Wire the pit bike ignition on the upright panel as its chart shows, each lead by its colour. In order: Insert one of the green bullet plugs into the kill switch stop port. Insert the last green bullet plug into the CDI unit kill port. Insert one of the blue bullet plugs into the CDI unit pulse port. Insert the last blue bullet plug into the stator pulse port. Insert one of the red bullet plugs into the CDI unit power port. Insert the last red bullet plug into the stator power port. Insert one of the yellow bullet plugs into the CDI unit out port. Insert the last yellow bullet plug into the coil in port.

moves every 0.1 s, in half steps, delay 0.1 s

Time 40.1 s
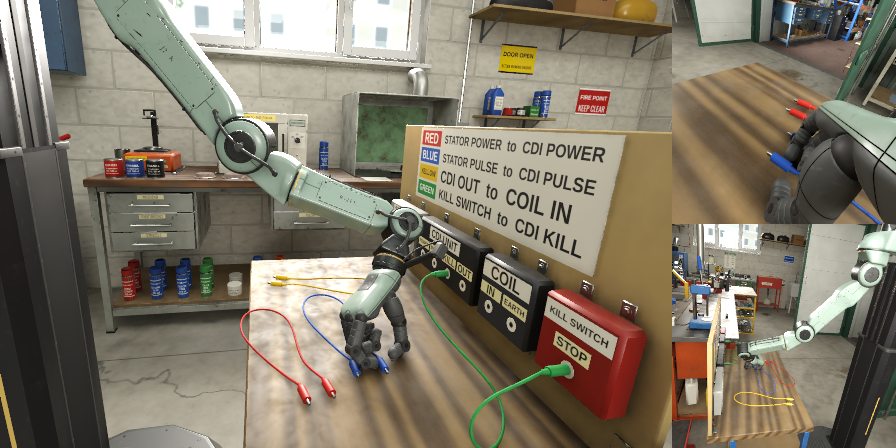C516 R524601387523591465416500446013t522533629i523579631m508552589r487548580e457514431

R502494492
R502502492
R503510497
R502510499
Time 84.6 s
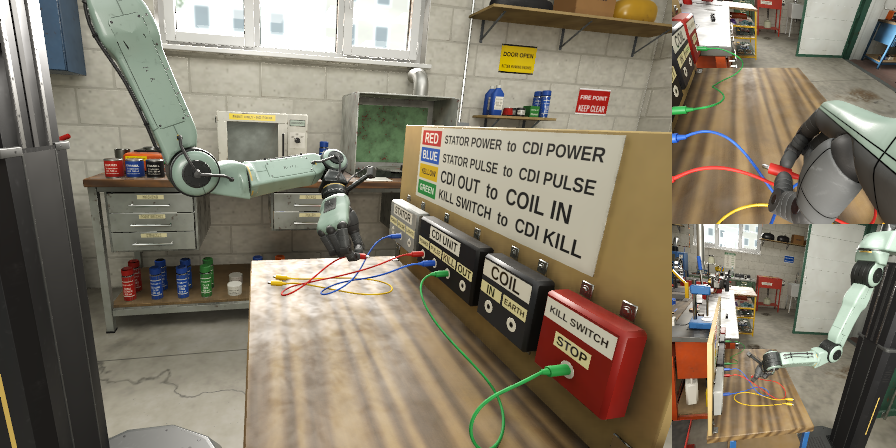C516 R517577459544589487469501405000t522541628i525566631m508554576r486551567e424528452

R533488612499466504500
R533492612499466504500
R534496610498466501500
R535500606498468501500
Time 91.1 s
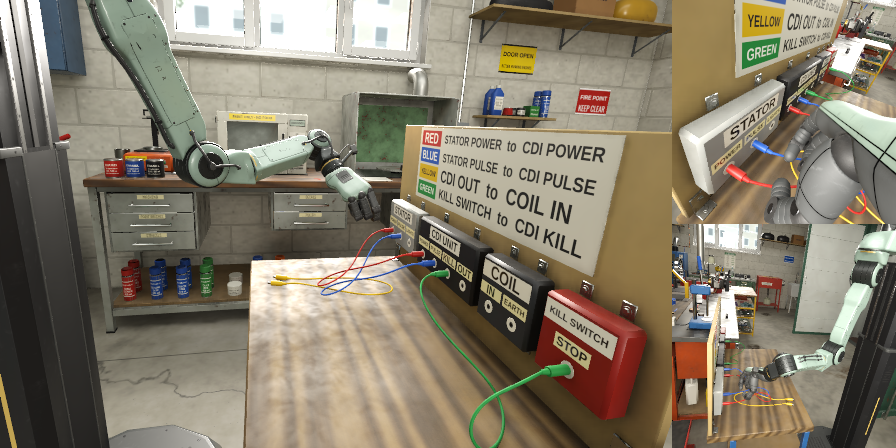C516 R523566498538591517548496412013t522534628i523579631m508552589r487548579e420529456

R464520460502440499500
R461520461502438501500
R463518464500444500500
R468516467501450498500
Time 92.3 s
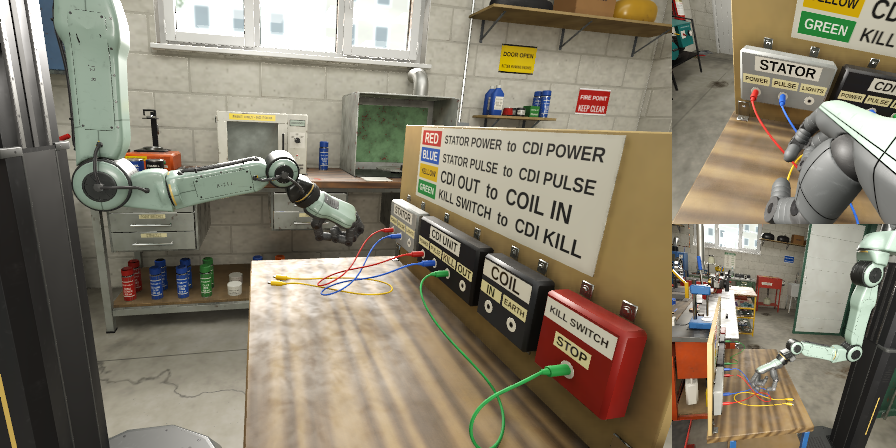C516 R502577479501591543600497504013t522534628i523579631m508552590r487548579e388534432

R475514478499458502500
R472514475500454500500
R469514472500450500500
R467516469499446502500
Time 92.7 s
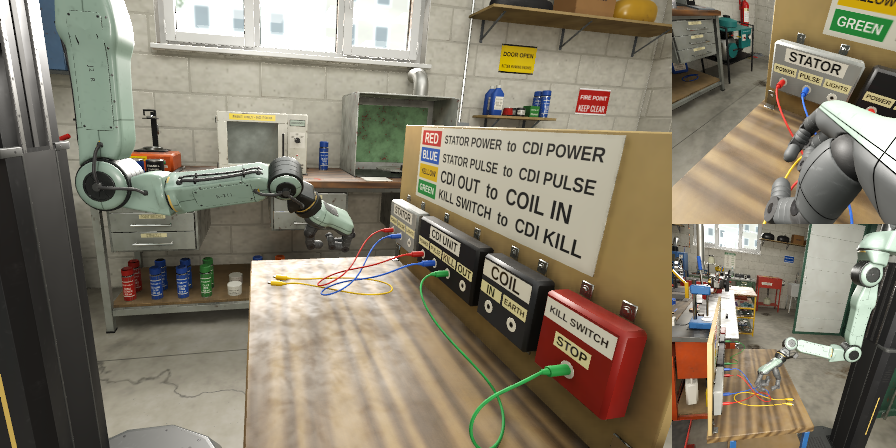C516 R495580474486591540593497538013t522534628i523579631m508552590r487548579e391534433

R464520466499438502500
R458522465499432502500
R455524462497426503500
R451524460497424503500
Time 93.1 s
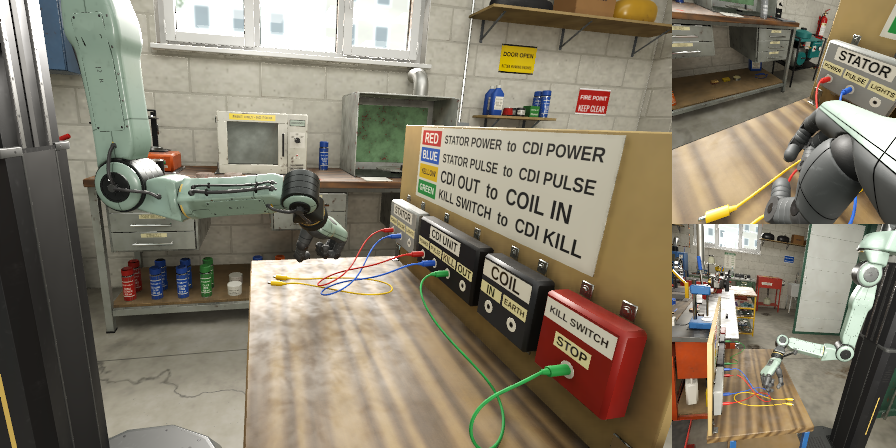C516 R485584465469591528563498578013t522534628i523579631m508552590r487548579e402534433

R451522460497426503500
R455520463498430501500
R467516471498446501500
R478510483497466503500
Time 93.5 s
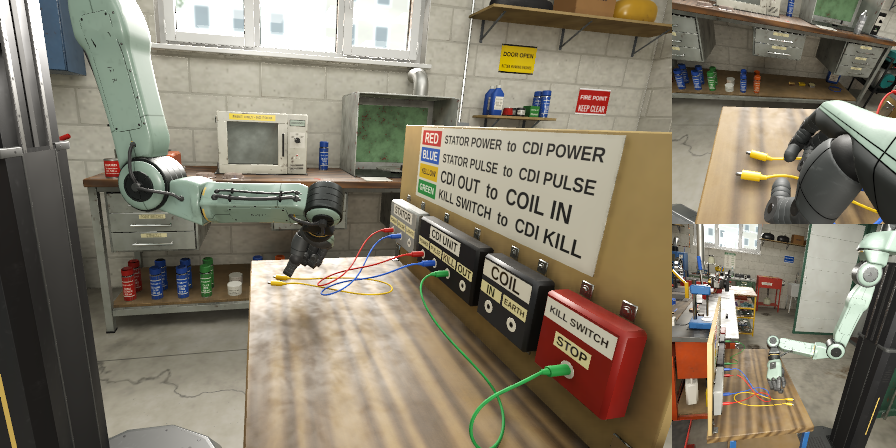C516 R475589457459591510519498598013t522534628i523579631m508552590r487548579e413533431

R490506491497484503500
R499502498498494501500
hold
hold
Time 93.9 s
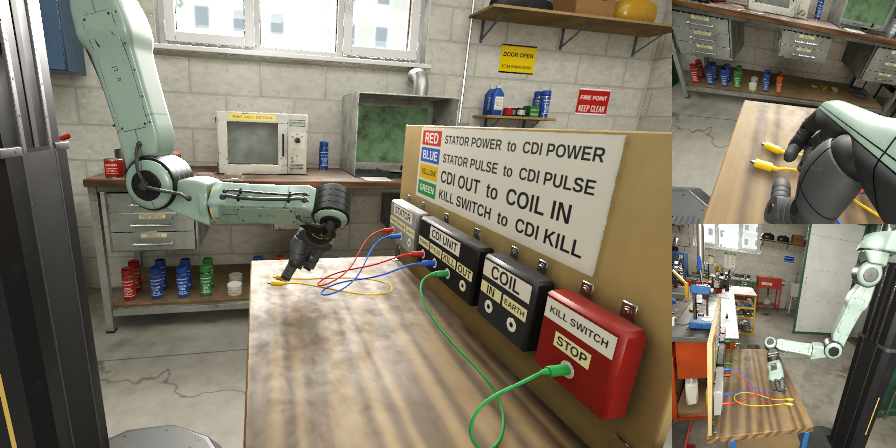C516 R474589456458591505511500599013t522534628i523579631m508552590r487548579e415532431

R492508506502498499500
R483516514506496500500
R474526524511492499500
R471532527513490500500
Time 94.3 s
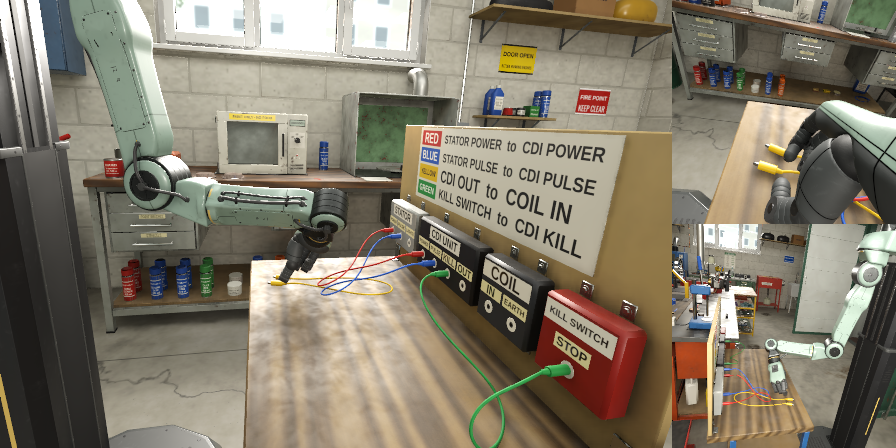C516 R471593459458590508508495600013t522534628i523579631m508552590r487548579e413533432

R477534520509492498500
R487530509504496499500
R495522496
R498512485496500501500
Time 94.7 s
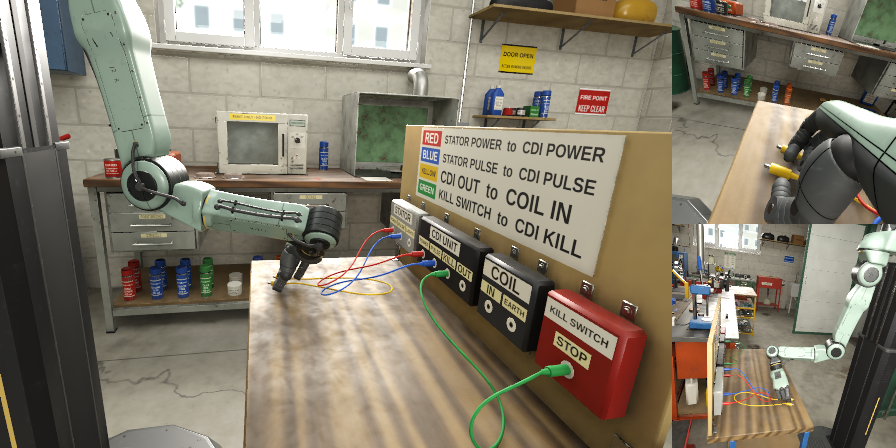C516 R467599461458590510504491599013t522534628i523579631m508552590r487548579e412533432

R499506481492500500500
R499504483490500499500
R499506489489500501500
R499506496489500501500
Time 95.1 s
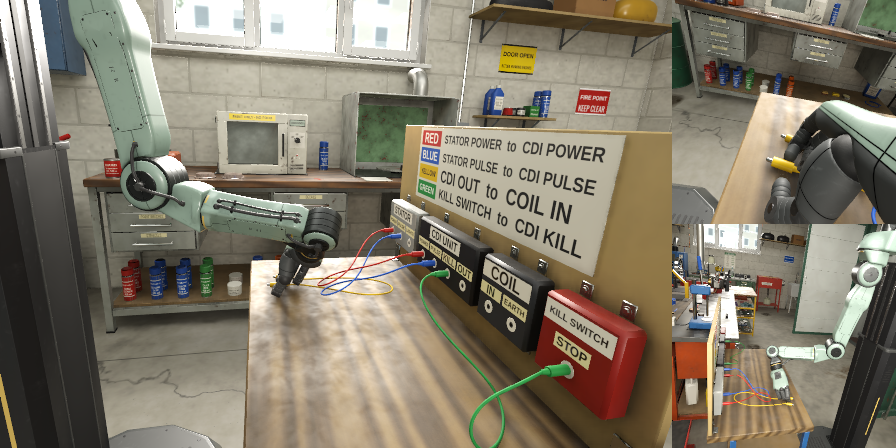C516 R467601457458590504504498600013t522534628i523579631m508552590r487548579e412533432

R501504498
R500502500
hold
hold
Rt500503500i500497500
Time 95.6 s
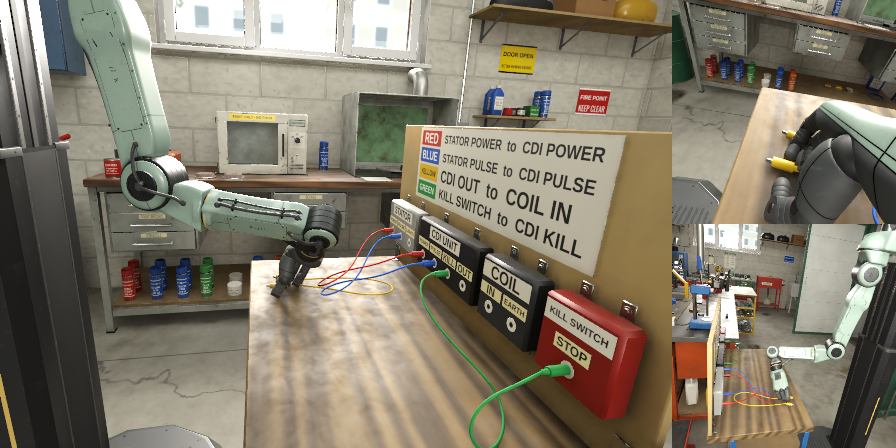C516 R467601457458591501504500600012t523534628i523579630m508552590r487548579e412533432

Rt500504500i501495500
hold
Rt499503500i500495500
Ri500495500
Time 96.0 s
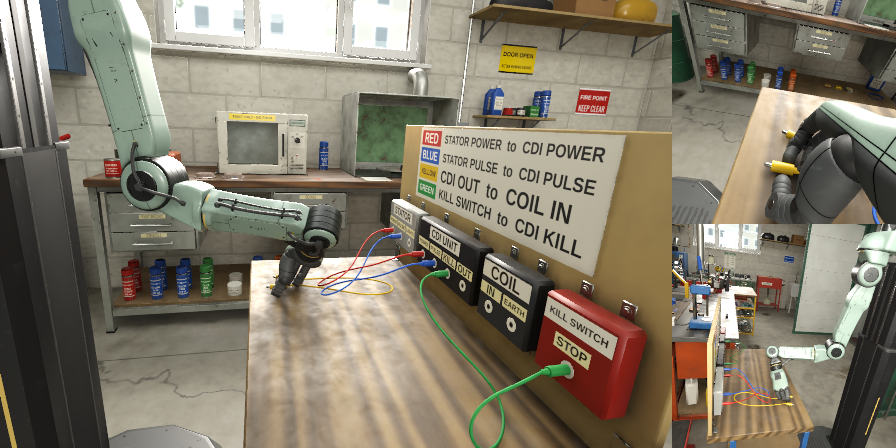C516 R467601457458591501504500600006t523538628i524573630m508552590r487548579e412533432

Ri500495500
Rt500502500i501495500
Ri501495500
Rt500500501i500501500
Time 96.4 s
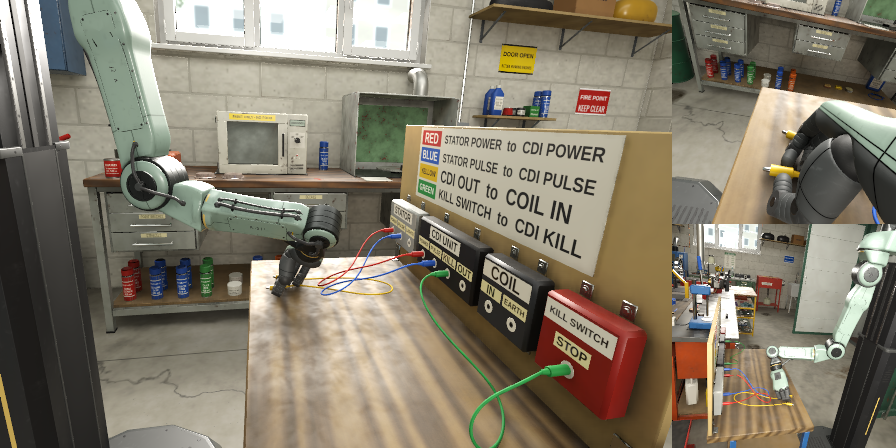C516 R467601457458591501504500600001t523540628i525568631m508552590r487548579e411533432

Rt500504499i500496498m500500499
Rt500508497i501492496m500500496r500500497
Rt501511495i502489494r500500496
Ri502490495m500500496
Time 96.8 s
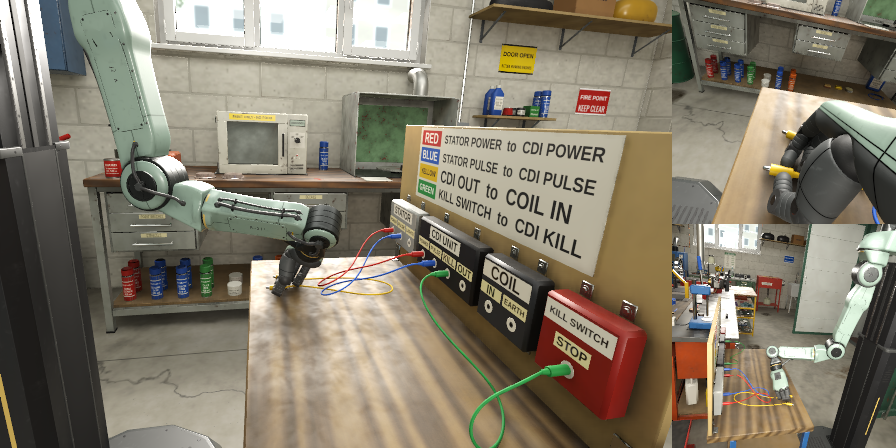C516 R467601457458591501504500600000t523541628i525566630m508552586r487548577e412533432

Rt501509496i502492496m500500496r500500497
Rt500506498i501495498m500500496r500500497
Rt500505498m500500496r500500497
Rt500506497i500494497m500500496r500501497
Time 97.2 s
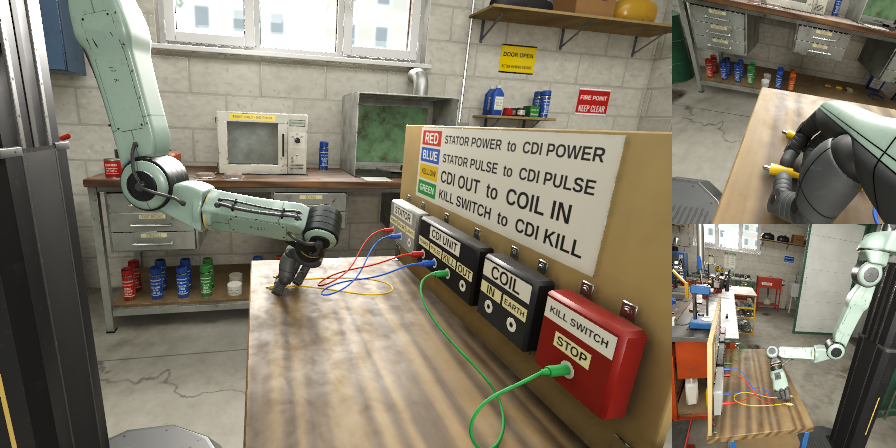C516 R467601457458591501504500600000t523541628i525566630m508552581r487548573e412533432

R500498500t500508496i501492496m500500496r500501497
R500492500t501509496i502491496m500500497r500501497
R502482499500504500500t500506498i501495498m500501497r500501497
R507468496500508500500t500505498i501496498r500501498
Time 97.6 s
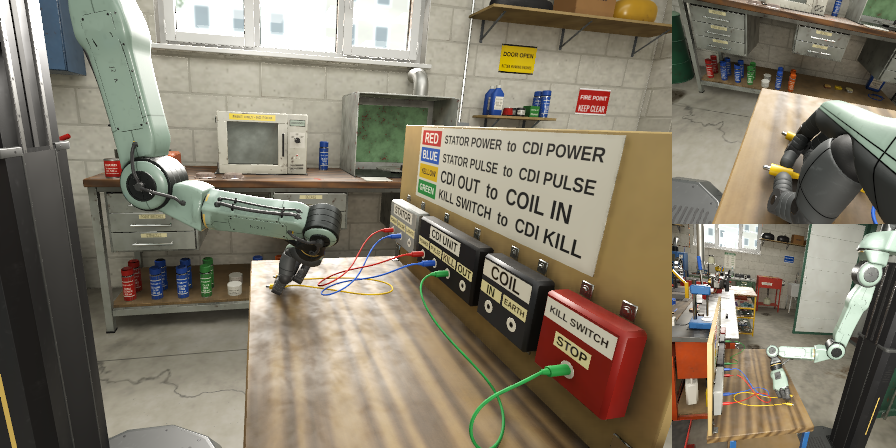C516 R468599457458591502505500600000t523541628i525566631m508553577r487550569e411533432

R519460487500520500500m500502499r500502499
R539460474498540499500
R555464464498558501500
R564470459498568501500t501506497i501494497
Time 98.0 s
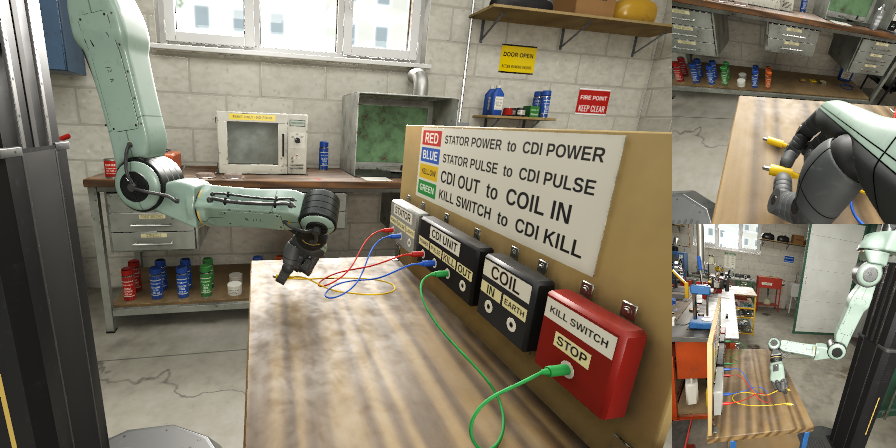C516 R475590452460591513533501594001t523541629i525566631m508554576r487552568e409533431

R568474455498574501500t501507497
R568474454498576501500t501509496i501492496
R568474454498576499500i501491495
R569474456498576499500t501511495
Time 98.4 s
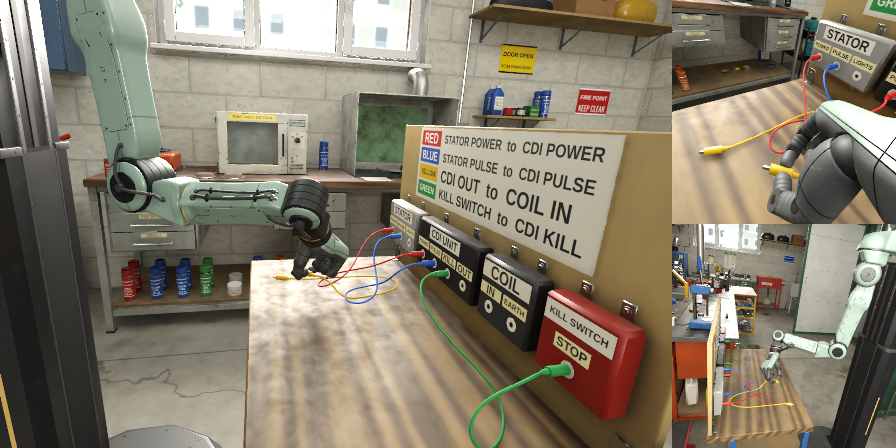C516 R491584443471590532579503562000t523541628i525566630m508555576r487552568e405534430

R569476456498576501500i502490495
R569478456498576501500t501512495
R567480457498574501500i502489494
R561482462498572501500
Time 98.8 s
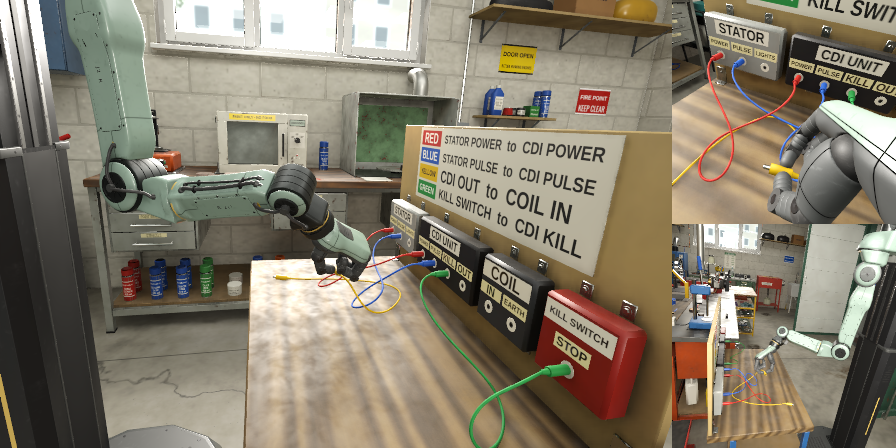C516 R507579434491590542599506509000t523541629i525566631m508555576r487552568e402534431

R558484465498568501500
R555486468498562501500
R555488468498560501500
R555492468499560502500
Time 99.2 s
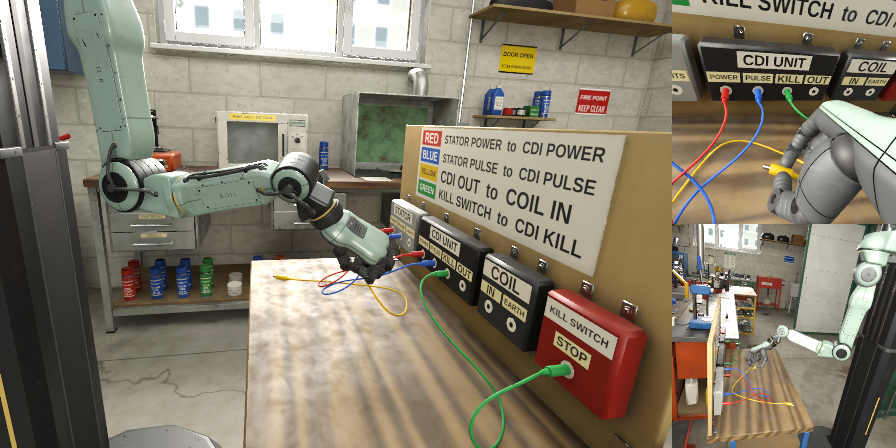C516 R520576426510590542592508461000t523541629i525566631m508555576r487552568e402534432

R555494470499558502500
R554494472499558502500
R554498472499558502500
R557498471501558502500
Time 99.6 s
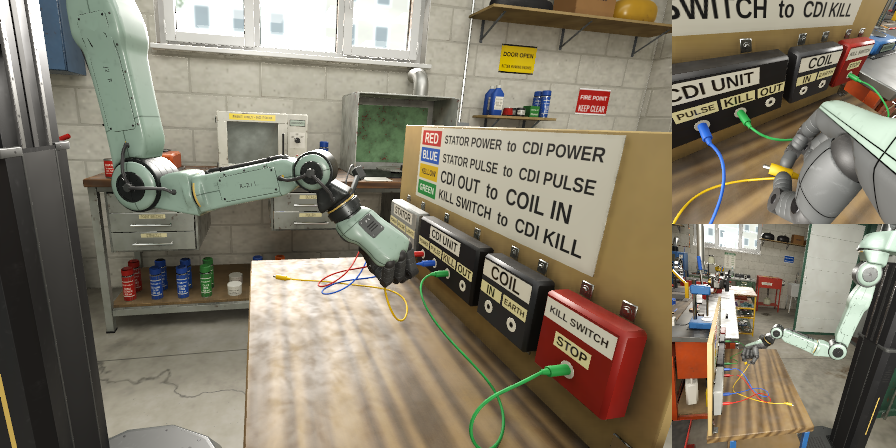C516 R533575419525590535566510426000t523541629i525566631m508555576r487552568e411533431

R559502472501560502500
R561506470501562502500
R556508473501558502500
R543506482501544502500
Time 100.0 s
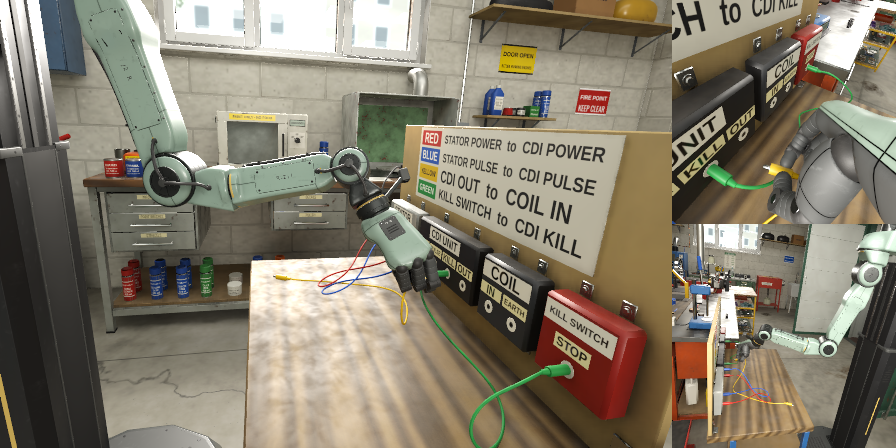C516 R546576412537590523527513405000t523541629i525566631m508555576r487552568e427529432

R526502489500528500500
R510500495500512500500
Rt500511495i502490495
Rt500507497i501493497r500500499
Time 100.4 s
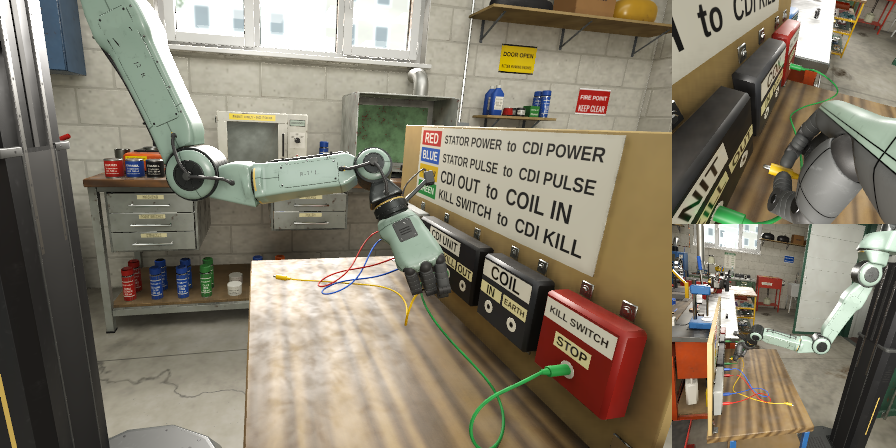C516 R550576410539590519515514402000t523541629i525566631m508555576r487552568e433527432

Rt500505497i501495497
R504500501
R512500502499502502500
R520500504499504502500
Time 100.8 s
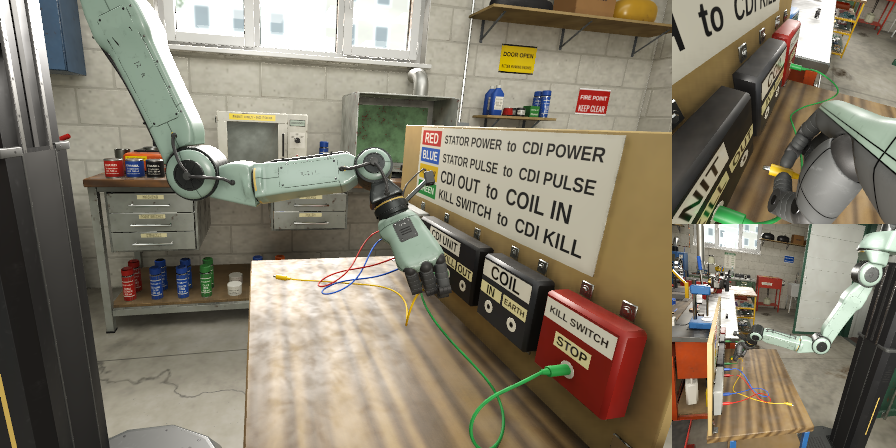C516 R551576410539590518514514402001t522541629i525566631m508555576r487552567e434527432

R525500506499506502500
R525500506
R520498504499502502500
R512498502
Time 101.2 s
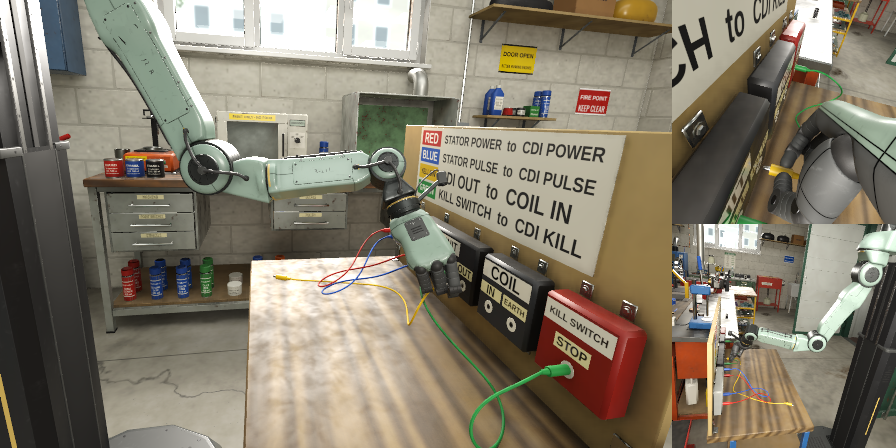C516 R556576411538591517511514402001t522541629i525566631m508555576r487552567e441524433

R510498501
R506500502
Rt501506498
Rt501507497i501493497
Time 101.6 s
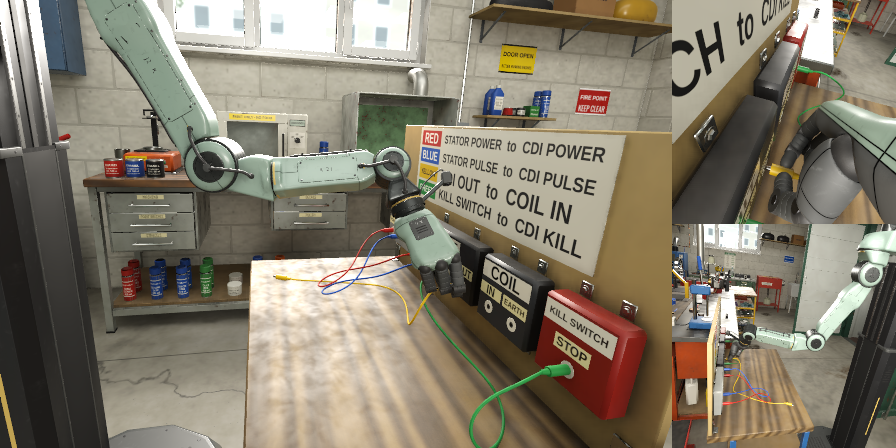C516 R557576411538591517511514402000t522541628i525566631m508555576r487552567e442523433

Rt501508497i501492496
Rt501509496i502491495
R504500501t502515493i503486492m500499501r500499502
R506500502t504524487i505478485m500499502
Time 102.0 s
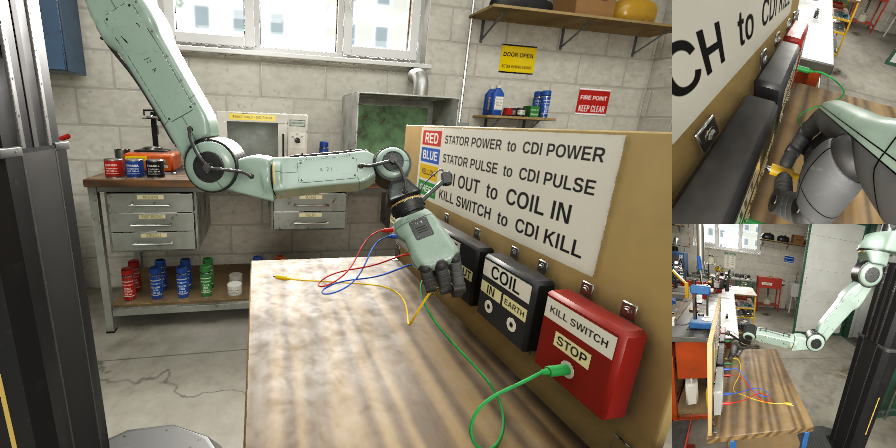C516 R557576411538591517511514402000t522541628i525566631m508554576r487551567e442523433

R510500503t504529482i506474480m500500501
R515500505i506473480r500501500
R519500506t505529482i507472479m500500499r500501499
R521500506
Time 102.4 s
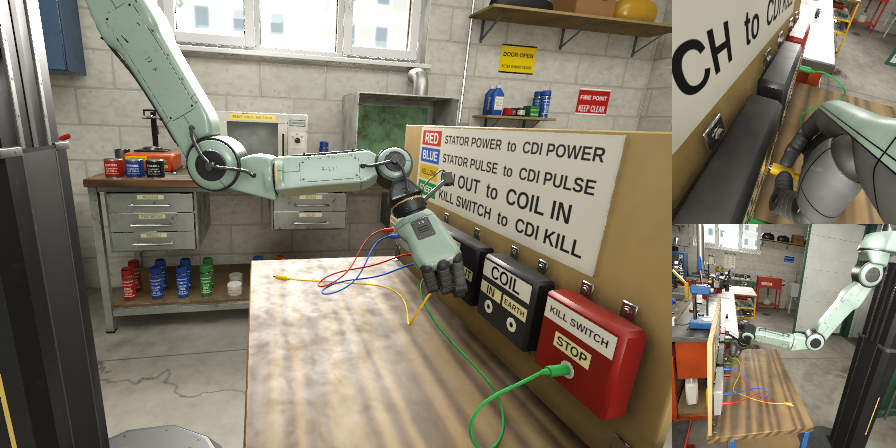C516 R558576412538591517511514401000t522543628i525566631m508554577r487552568e444522433

R521498506m500500499
R519494506
R519494508
R517496511
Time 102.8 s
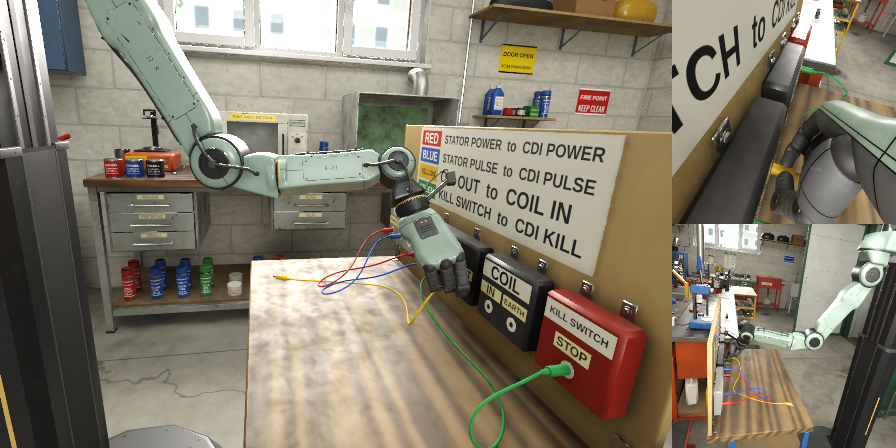C516 R559576412538591516510514401000t520543629i524567631m508554576r487552568e445522433

R517500513
R516504509
R517504505
R518502501501500498500
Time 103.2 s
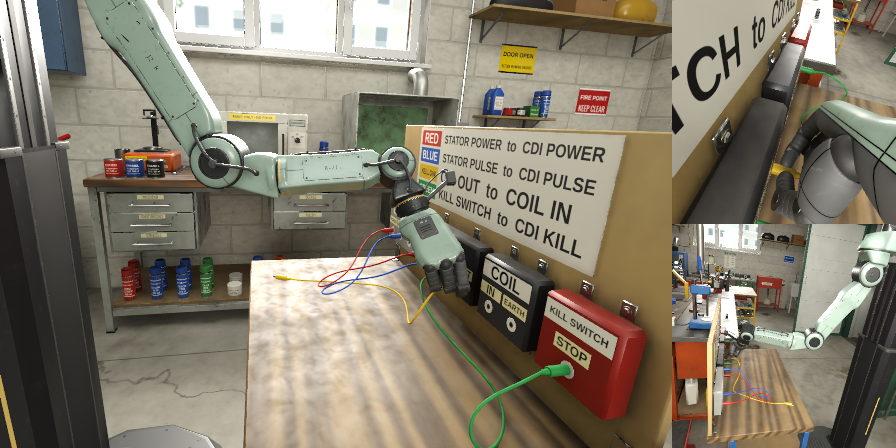C516 R559576412538591517510514401000t520543628i524567631m508554576r487552568e445521433

R519500499
R518498503501500496500
R517498505
hold
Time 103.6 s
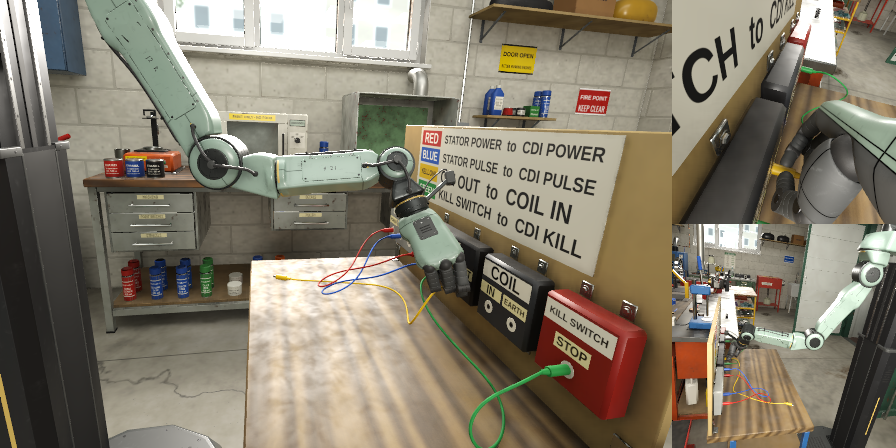C516 R559576412539590517510514402000t520543629i524567632m508554576r487552568e444522433

hold
R515498505t504518490i504481488
R513498504t501503499i501496499
R508500502t500499500i500500501
R499502502i500501500
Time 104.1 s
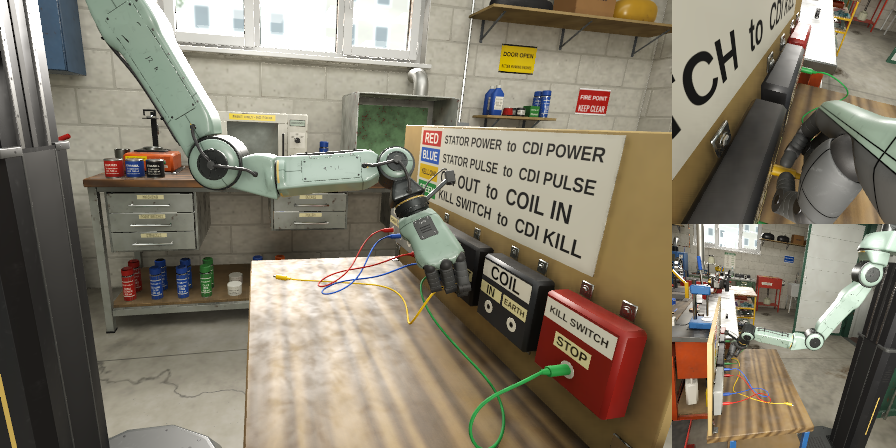C516 R560576412540590517510514402000t519543629i525567632m508554576r487552568e444522433

R496504501499500502500t501499500
R494504500t501499500i500501499
Rt500495500i499504499
R496498501t501491500i499509499m500499505r500498505
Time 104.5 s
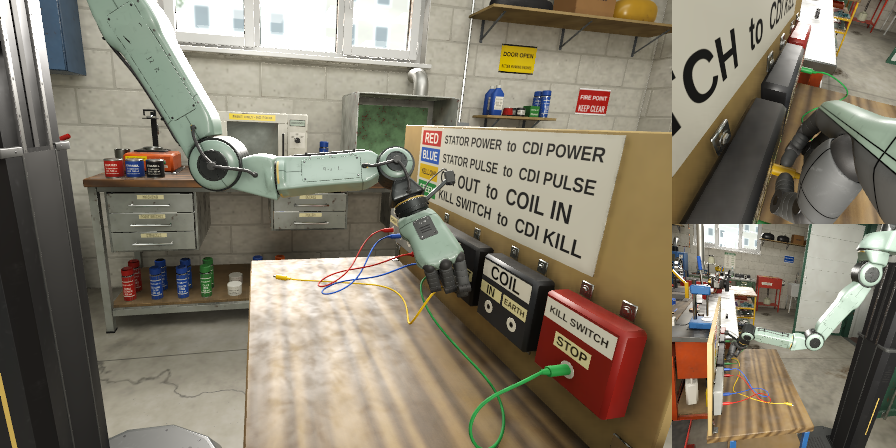C516 R559576412539590517510514402003t520540629i524570631m508554576r487552568e443522433

R492486498t501490501i498512498m500498509r500497508
R487474496t501495500i499507499m500498509r500497508
R476462495t501500500i500502500m499500507r500499506
R466454496500496500500m499501505r500500504
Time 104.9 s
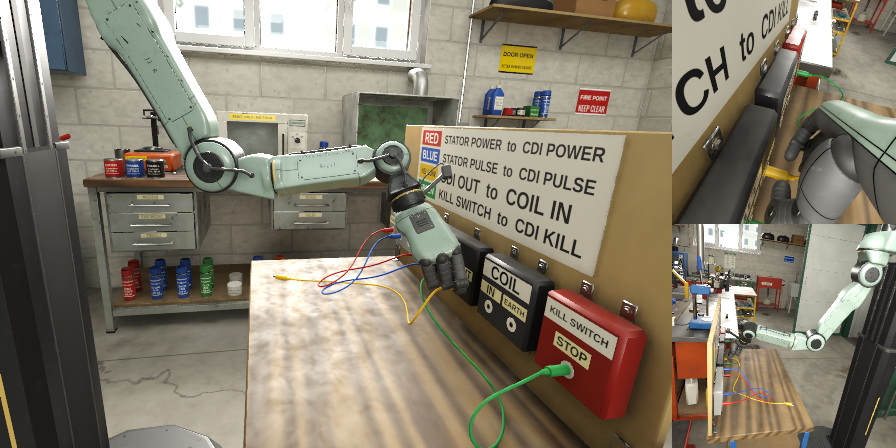C516 R556571412539590517510514402015t521532629i523580630m508552586r487548577e440524433

R455462505500482500500i500499500
R443478516498468499500i500499500
R436498531498450499500
R434514541498434499500
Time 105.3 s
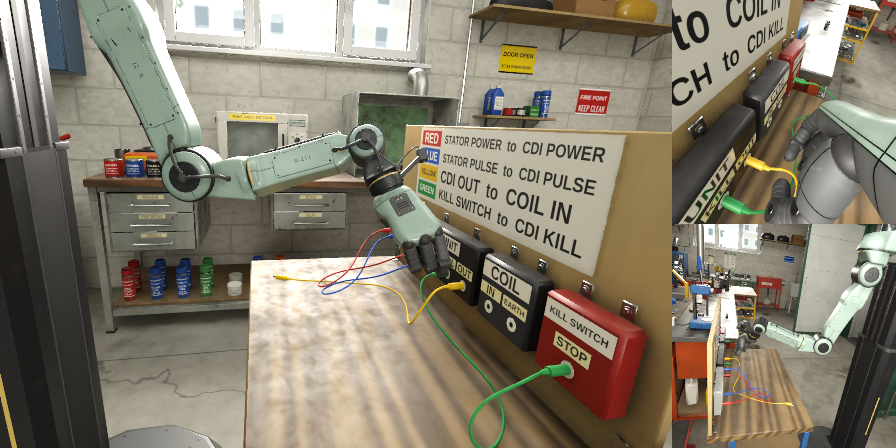C516 R544566415535591525533513407014t522533629i523580630m507553589r487549579e426530432

R436522546496430499500
R441522545499432498500
R441522543501434498500
R443522544499436496500
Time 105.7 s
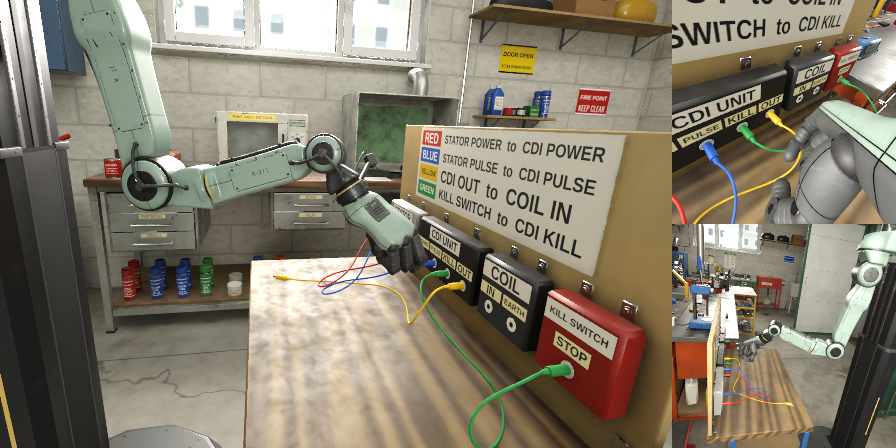C516 R529570426519591537575510435014t522533629i523579630m507553589r487549579e409533432

R445522544499436496500
R443522544501436498500
R443522544501436498500
R442522547502434499500
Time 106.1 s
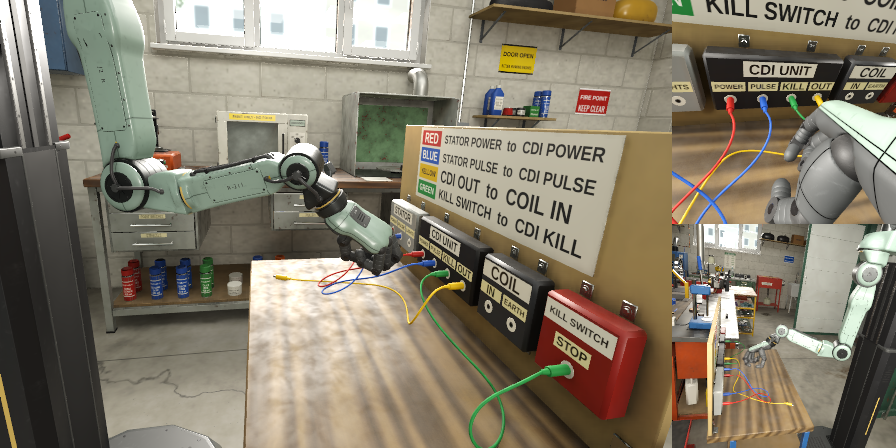C516 R516575436502591541597507478014t522533629i523579630m507553589r487549579e401534432

R440524549502432499500
R439524551503430497500
R434526553503426497500
R433526555502424499500
